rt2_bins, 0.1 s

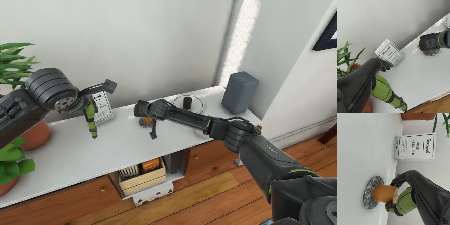R 690 -119 57, 61 -34 -71, 50 87 1, 43, tips 15 16 124, 24 74 126, 6 74 126, -10 42 56, -22 42 51. L 525 80 230, 0 0 -100, -100 0 0, 96, tips 15 12 123, 21 -106 124, 4 -106 125, -13 -107 122, -28 -104 102. Camera 112 -29 593, 69 -26 -68, -35 -94 0

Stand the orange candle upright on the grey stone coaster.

0 128 128 128 128 128 128 180 128 121 130 128 131 129 128 131 129 128 128 128 128 128 128 128 128 128 128 128 128 0 128 128 128 128 128 128 128 128 128 128 128 128 128 128 128
